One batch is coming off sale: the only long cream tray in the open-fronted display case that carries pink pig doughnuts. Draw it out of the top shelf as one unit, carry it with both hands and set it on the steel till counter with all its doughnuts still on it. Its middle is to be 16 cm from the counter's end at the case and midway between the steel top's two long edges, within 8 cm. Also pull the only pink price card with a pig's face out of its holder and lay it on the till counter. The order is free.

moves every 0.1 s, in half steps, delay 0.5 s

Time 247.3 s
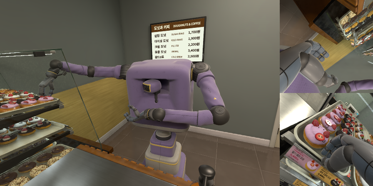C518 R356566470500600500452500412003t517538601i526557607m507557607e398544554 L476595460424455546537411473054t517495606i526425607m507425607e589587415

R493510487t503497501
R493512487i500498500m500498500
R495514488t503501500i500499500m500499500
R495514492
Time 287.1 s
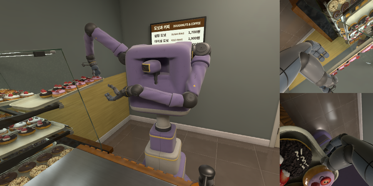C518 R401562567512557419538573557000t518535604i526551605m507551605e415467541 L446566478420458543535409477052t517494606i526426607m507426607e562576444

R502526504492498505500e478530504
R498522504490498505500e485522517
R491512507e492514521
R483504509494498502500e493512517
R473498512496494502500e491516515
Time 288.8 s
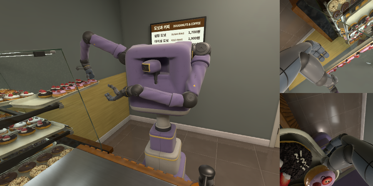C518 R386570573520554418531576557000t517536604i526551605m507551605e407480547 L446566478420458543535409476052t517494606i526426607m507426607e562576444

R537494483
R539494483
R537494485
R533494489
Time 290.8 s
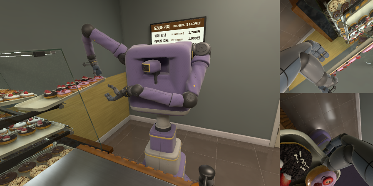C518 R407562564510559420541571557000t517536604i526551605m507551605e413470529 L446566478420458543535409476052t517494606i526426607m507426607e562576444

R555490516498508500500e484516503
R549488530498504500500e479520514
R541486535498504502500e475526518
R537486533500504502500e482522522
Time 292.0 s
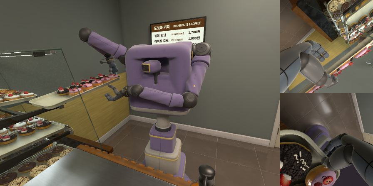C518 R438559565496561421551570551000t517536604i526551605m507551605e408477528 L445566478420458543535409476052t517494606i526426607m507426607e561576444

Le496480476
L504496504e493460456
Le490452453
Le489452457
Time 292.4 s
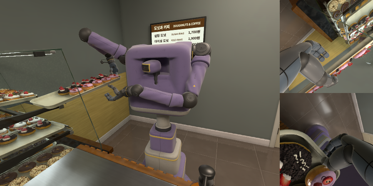C518 R439559565496561421551570550000t517536604i526551605m507551605e408477528 L445566478420458543535409476052t517494606i526426607m507426607e561576444

Le487452463
L504496504e485452467
Le486456473
L504496504e488464481
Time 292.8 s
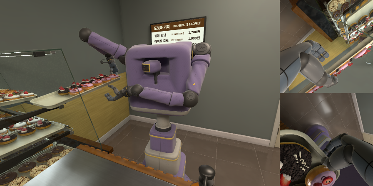C518 R439559565496561421551570551000t517536604i526551605m507551605e408477528 L445566478420458543535409476052t517494606i526426607m507426607e561569437

Le491478491
hold
hold
R511494513498502500500 L500496506t500503500i500497500m500497500
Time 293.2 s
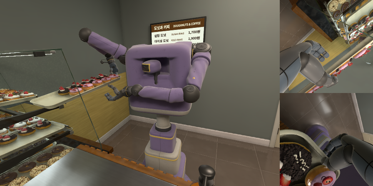C518 R439559565496561421551570551000t517536604i526551605m507551605e408477528 L446566478420458542535409477052t517494606i526426607m507426607e558560429

R522496522498504500500 L495496510t500504500i500496500m500496500
R528496530496504502500 L489494517500502500500
R531494534 L487494519500502498500
R531492534498502502500 L485494517498502498500e477494510
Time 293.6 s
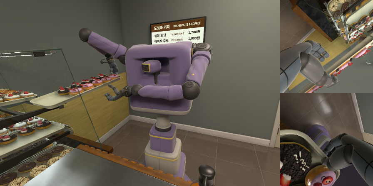C518 R439559565496561421551570551000t517535604i526551605m507551605e408477528 L446566478420458542535409476052t517494606i526426607m507426607e558558428

R535492531498504502500 L485494517e477496512
R538494527498504502500 L485494517500502500500e477494512
R544494525498504502500 L485494519500504498500e477494514
R548492522498506502500e488534545 L485494519
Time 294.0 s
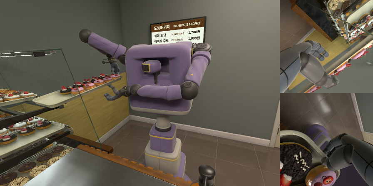C518 R443559570495560420552570549000t517536604i526551605m507551605e406479535 L443566481420459543534409476060t517497606i526422607m507422607e554557430

R546492522498506502500e483548543 L487496517500502500500
R542494519498504502500e487548537 L489496515e483498515
R531494516498504502500e490540531 L495496510e491508515
R521492510e495524518 L500496506e495504508
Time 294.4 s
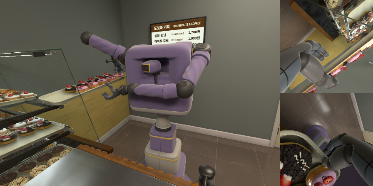C518 R451559574492561421554569548000t517536604i526551605m507551605e405483544 L438565484420460545533409476060t517497606i526422607m507422607e550556433

Re498508506 L502496502500500500500e496498502
R506494506 Le496498502
hold
hold
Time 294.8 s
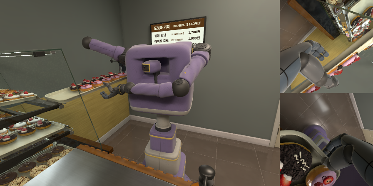C518 R458559577490561421555569546000t517536604i526551605m507551605e402492552 L435565487421460546532409476060t517497606i526422607m507422607e547557436

hold
L497496508e491500509
L485496515e482504522
L476496522e474508532
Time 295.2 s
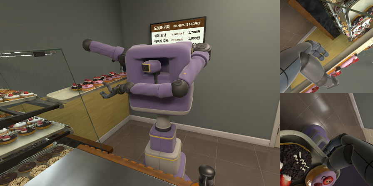C518 R459558578489561421556569546000t517536604i526551605m507551605e402493553 L435565487421460546532409476060t517497606i526422607m507422607e546557436

L474498524e470502532
L476496522e472494526
L479496518t500499500e474492522
L487496513500500500500t500491500i500506500m500503500
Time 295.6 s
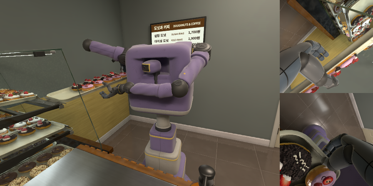C518 R459558578489561421556569546000t517536604i526551605m507551605e402493553 L434565488421460546532409476060t517497606i526422607m507422607e545557438

L495498510t500497500i500504500m500504500
Lt501487500i500510500m500505500
Lt500501500i500501500m500501500
L504496502t500497500i500505500m500505500
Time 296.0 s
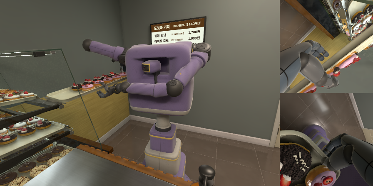C518 R459558578489561421556569546000t517536604i526551605m507551605e402493553 L427565493421460546532409476060t517497606i526422607m507422607e539557444

Lt499498500i500505500m500505500
Lt500497500
Lt500497500i500505500m500505500
Lt500496500i500505500m500505500
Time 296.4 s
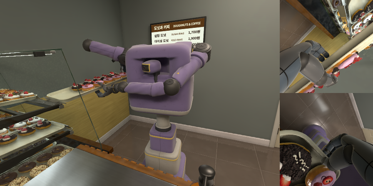C518 R459558578489561421556569546000t517536604i526551605m507551605e402493553 L425565494421460546532409476046t517489606i526427607m507427607e538557445

Li500505500m500505500
Lt500496500i500505500m500505500
L504496502t500496500i500500499m500500499
Lt500495500i500499500m500499500
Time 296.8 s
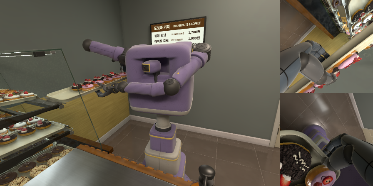C518 R459558578489561421556569546000t517536604i526551605m507551605e402493553 L425565494421460546532409476040t517488606i526432607m507432607e538557445

Lt500495500i500499500
Lt500498500
Lt501489497i500510498m500506499
Lt502476492i500519494m500511497
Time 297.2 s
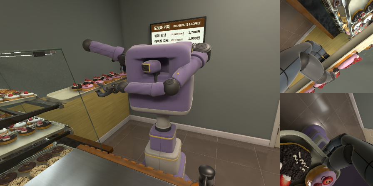C518 R459558578489561421556569546000t517536604i526551605m507551605e402493553 L425565494421460546532408476032t517484606i526436607m507436607e538557445

Lt503468486i500525489m500515495
Lt503472488
Lt502478491i500526489m500516495
Lt502481493
Rt502526486m500489495
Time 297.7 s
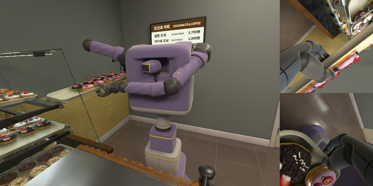C518 R459558578489561421556569546000t517536604i526551605m507551605e402493553 L425565494421460546532408476026t517478605i526436607m507436607e538557445

hold
hold
hold
R504496504496500500500
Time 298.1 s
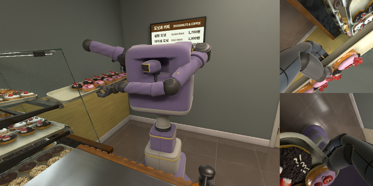C518 R459558578489561422555569546000t516536604i526551605m507551605e402493553 L425566494420462547530408477017t517469602i526437606m507437606e538556445

Rt503527486
hold
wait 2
R504496504496500502500 L504486502t502481493i500527488m500517494
R504498504494500504500e495516508 L504482502500500506500
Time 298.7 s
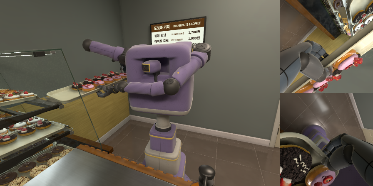C518 R459558578489561421556569546000t516535604i526551605m507551605e402493553 L425566494420462547530408477017t517470603i526437606m507437606e538556445

R504500506492502505500e493524511 L504478502499500508500
R504500504e495524512 L504474502
R506500504494500502500e493520509 L504474500501500510500
R508498503494500504500e495518510 L506474502501500510500
Re497514508 L506482502
hold
